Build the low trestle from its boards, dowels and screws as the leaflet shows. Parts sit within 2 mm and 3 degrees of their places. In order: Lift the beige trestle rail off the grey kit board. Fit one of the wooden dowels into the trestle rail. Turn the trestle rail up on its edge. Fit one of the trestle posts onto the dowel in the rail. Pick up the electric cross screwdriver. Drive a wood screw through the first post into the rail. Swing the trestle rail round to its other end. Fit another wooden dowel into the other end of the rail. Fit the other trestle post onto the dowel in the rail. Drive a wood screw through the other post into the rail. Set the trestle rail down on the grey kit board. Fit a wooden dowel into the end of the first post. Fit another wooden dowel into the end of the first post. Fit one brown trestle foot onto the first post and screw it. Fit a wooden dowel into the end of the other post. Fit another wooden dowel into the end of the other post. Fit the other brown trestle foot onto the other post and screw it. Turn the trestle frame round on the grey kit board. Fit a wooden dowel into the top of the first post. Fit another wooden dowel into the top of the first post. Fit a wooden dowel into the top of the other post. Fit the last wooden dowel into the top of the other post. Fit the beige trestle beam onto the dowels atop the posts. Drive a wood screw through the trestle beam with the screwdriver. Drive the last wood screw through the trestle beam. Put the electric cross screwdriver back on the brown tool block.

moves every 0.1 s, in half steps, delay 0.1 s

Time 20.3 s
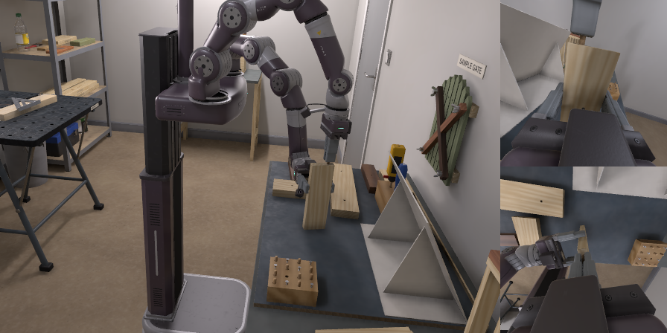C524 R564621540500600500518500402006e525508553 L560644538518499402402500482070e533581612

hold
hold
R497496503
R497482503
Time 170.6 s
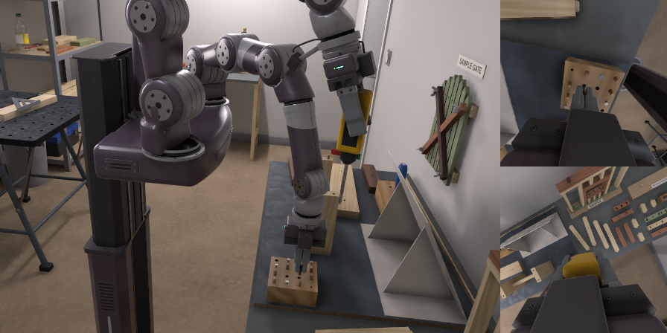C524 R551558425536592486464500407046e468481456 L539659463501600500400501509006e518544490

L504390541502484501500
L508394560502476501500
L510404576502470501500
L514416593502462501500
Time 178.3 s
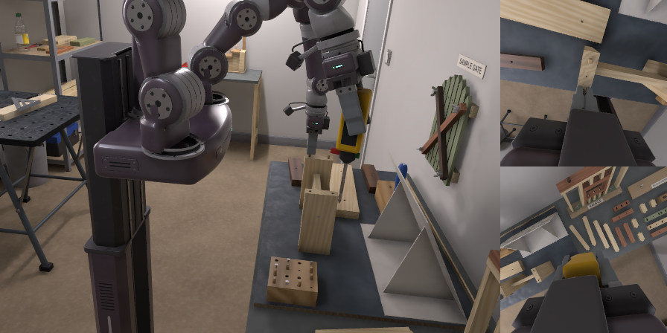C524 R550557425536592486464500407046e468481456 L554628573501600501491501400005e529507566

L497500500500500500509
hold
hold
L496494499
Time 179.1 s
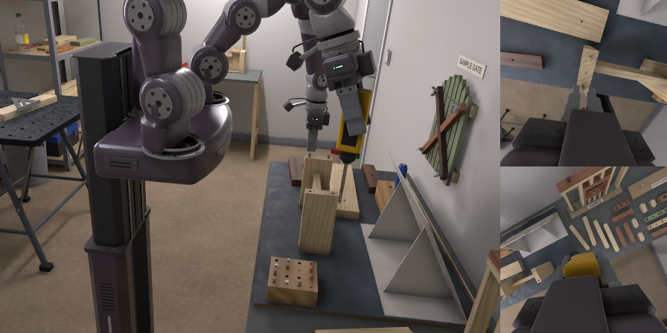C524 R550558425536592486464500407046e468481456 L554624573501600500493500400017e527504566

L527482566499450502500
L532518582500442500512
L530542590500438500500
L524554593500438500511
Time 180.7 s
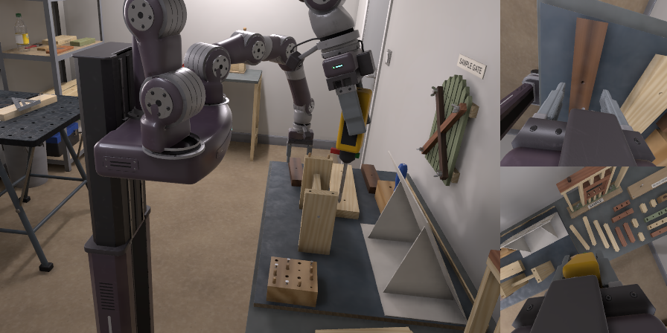C524 R550558426536592486464500407046e468481456 L553666641500600499600500498068e525553609

hold
hold
hold
hold
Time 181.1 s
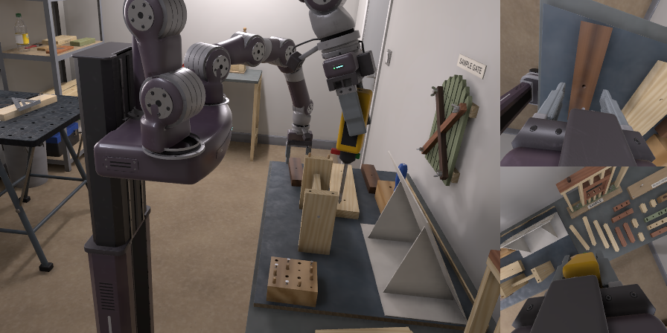C524 R551558425536592486464500407046e468481456 L553667641500600499600500499068e525555610

L497516503503500500500
L497532503
L499534502
L498524499
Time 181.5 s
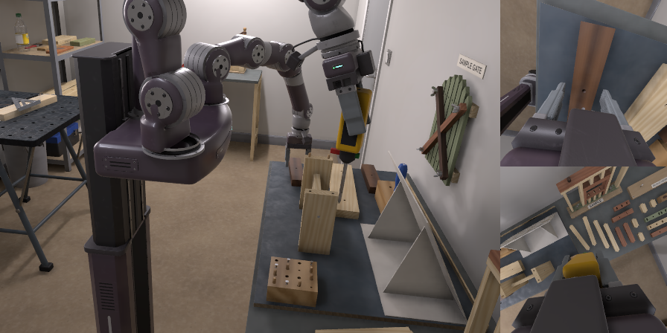C524 R550558426536592486464500407046e468481456 L553672642500600500600500499068e525559610

L497520497
L497520497
L498520499
L498518499
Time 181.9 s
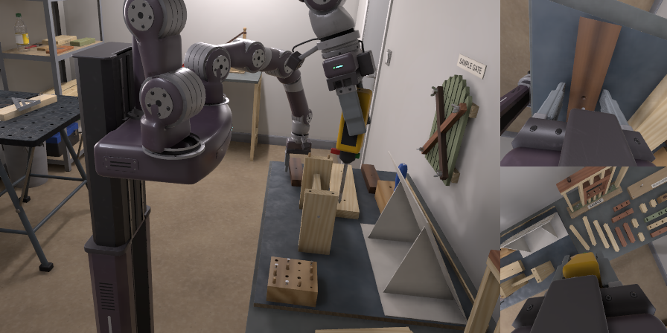C524 R550558426536592486464500407046e468481456 L553677642500600500600500499068e524564610

L498512499
hold
hold
L496496499500500500460
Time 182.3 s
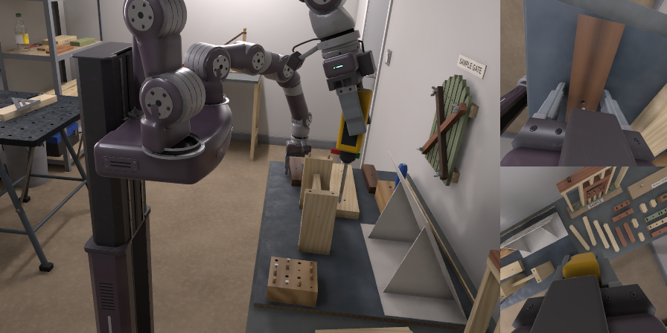C524 R551558426536592486464500407046e468481456 L554679642500600500600500499068e524568610

L496496499500500500460
L498498499500500500460
L500502500501500498490
L500500500501500498490
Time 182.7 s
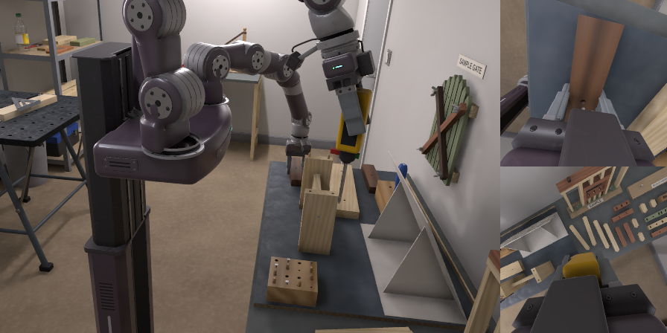C524 R550558425536592486464500407046e468481456 L553679642500600500600500499049e524567610

L498500499500500500490
hold
hold
hold
hold
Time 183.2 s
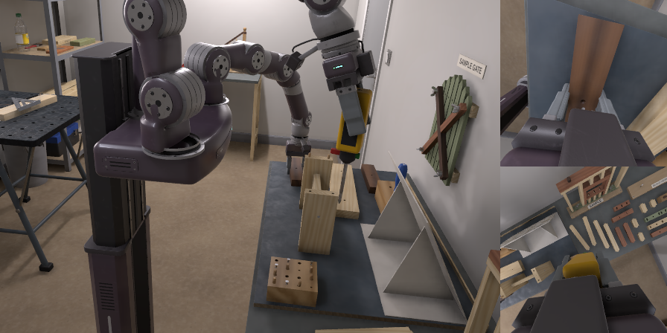C524 R550558425536592486464500407046e468481456 L553679642500600500600500499049e524567610

L498482499
L498464499
L501444496501504498500
L499432483500510500500
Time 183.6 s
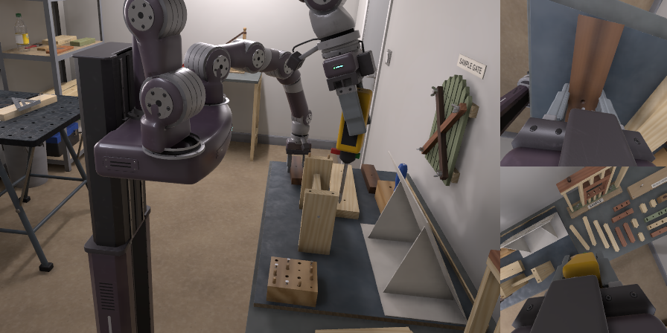C524 R551558426536592485464500407046e468481456 L554676642500600500600500499049e524564610

L503418460500526500500
L504410435499542502500
L508410419499554502500
L507416413499558502500
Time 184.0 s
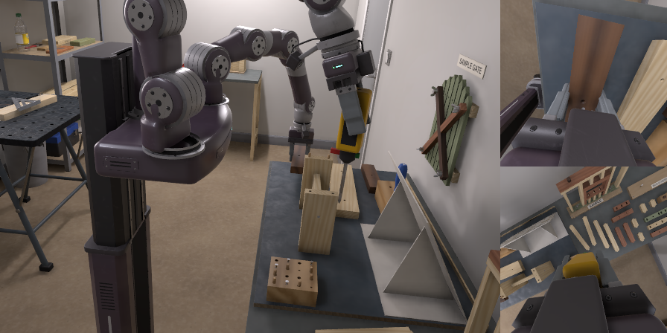C524 R550558426536592485464500407046e468481456 L554660634501600501598499481049e527546606

L507422410499560502500
L507424410499562502500
L507426410499562502500
L508428409499562502500
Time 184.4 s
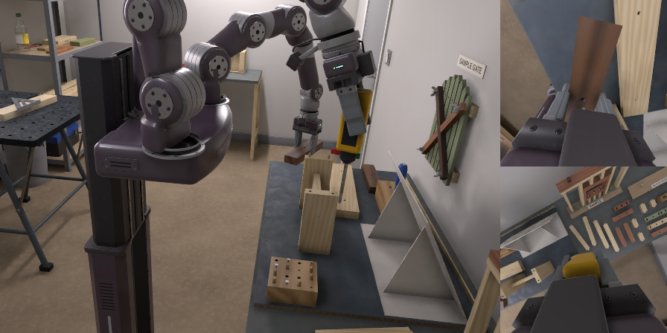C524 R551558425536592485464500407046e468481456 L556644616500600501581500442049e529527595

L508430409499560502500
L507432410499560502500
L507434410499562502500
L510434410500562500500
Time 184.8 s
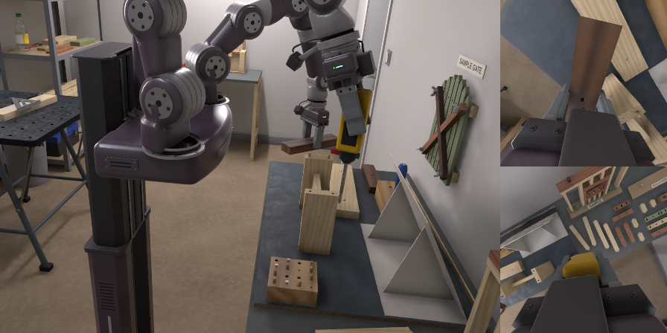C524 R550558425536592485464500407046e468481456 L559630598500600501549501413049e528513581

L509436412500558500500
L507440416499556502500
L507448429497550500500
L505458443497540500500
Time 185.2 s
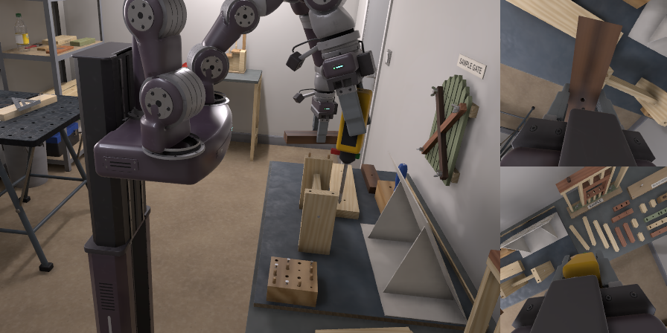C524 R550558425536592486464500407046e468481456 L561617580500600501508501400049e524503568

L501476466499524502500
L501490487
hold
hold
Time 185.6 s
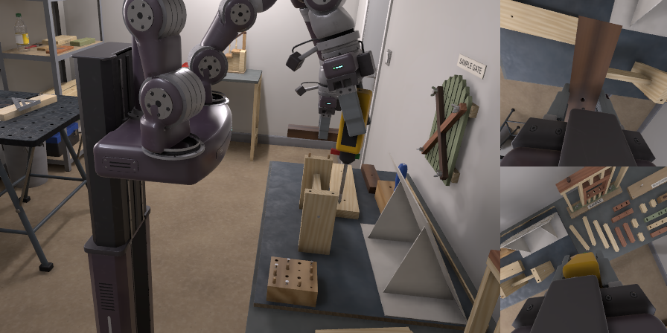C524 R550558425536592486464500407046e468481456 L562612572500600501489501401049e522499563

L497496500
hold
R496492499 L496492499e503494500
R497478500e500480500 L497480500e504478501
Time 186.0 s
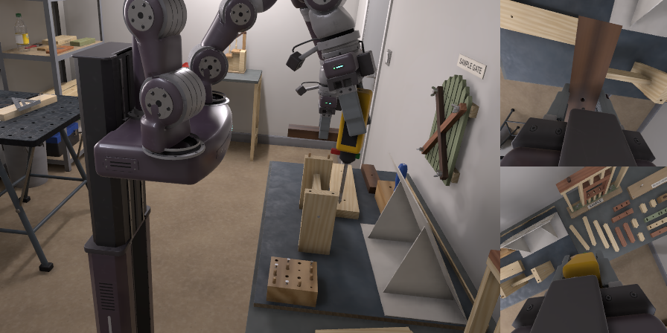C524 R550558425536592486464500407046e468481456 L562612572500600500489500401049e522499563

R497462500e500466500 L497464500e504462501
R497454500e500458500 L497456500e503456500
R494458500e501458498 L497456500e500458500
R494470500e501472498 L497468500e500474500
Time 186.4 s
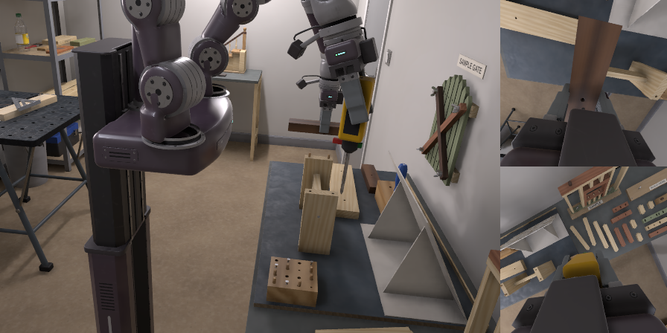C524 R551551425536592486464500407046e468475456 L562606572500600501489500401049e523492563

R497484500e501488498 Le498490499
hold
hold
R497496500
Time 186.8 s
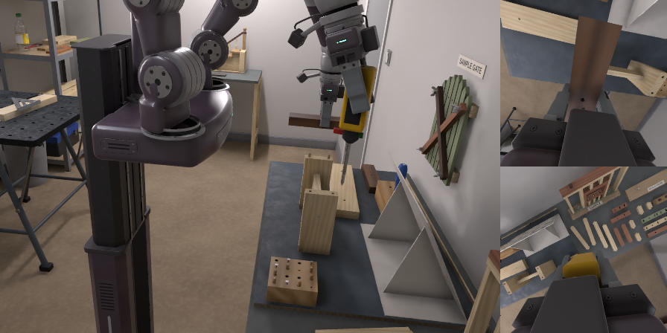C524 R550548425536592486464500407046e468471456 L562602572500600501489500401049e522489563

hold
L497504500
L497526500
L497546500
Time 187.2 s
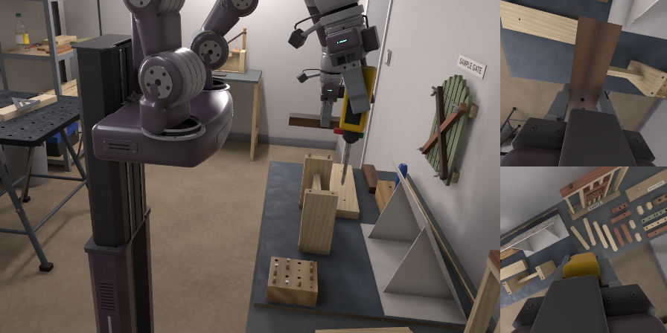C524 R550548425536592486464500407046e468471456 L562603572500600501489500401049e523489563

L499562502
L497564503500500497500
L495556503
L495540503
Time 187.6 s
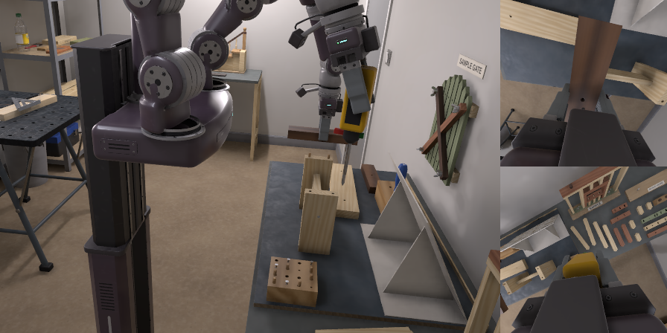C524 R551548425536592486464500407046e468471456 L562615572500600500489500401049e529497565

L494522500
L497510500
hold
hold
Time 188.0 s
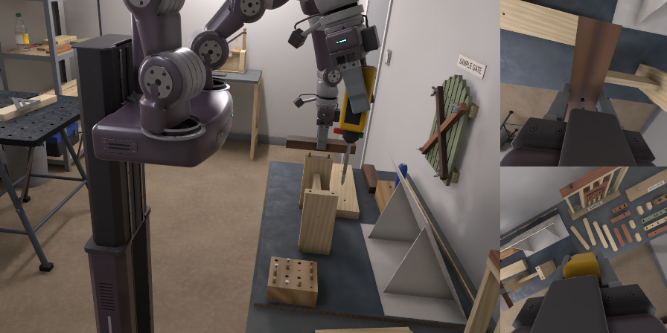C524 R550548425536592486464500407046e468471456 L562622572501600500489500401049e532502566

hold
hold
L497512500499498502500
L497524500
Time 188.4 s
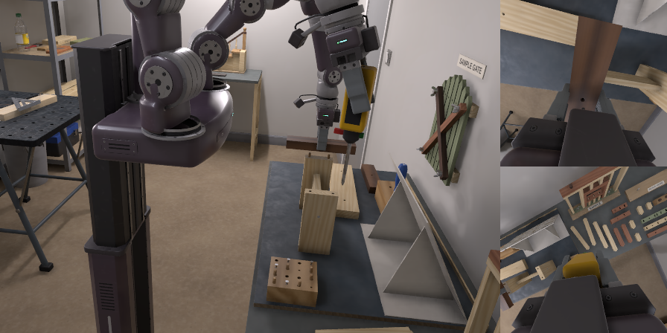C524 R551548425536592486464500407046e468471456 L562622572500600500489500401049e532502566

L496524499
L497514500498500499500
L497510500
L497508500
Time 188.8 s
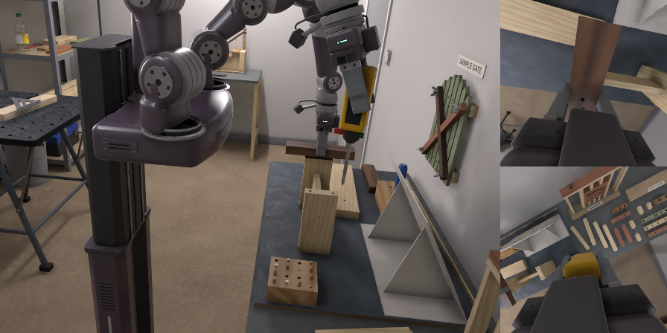C524 R551548425536592486464500407046e468471456 L562627572500600499490499401049e535506566

hold
hold
hold
hold
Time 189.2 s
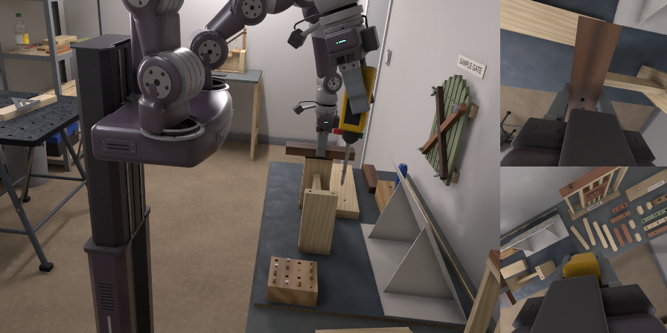C524 R550548425536592486464500407046e468471456 L562627572500600499490499401049e535507566

L496512502
L496516502
L496520502
L496526502
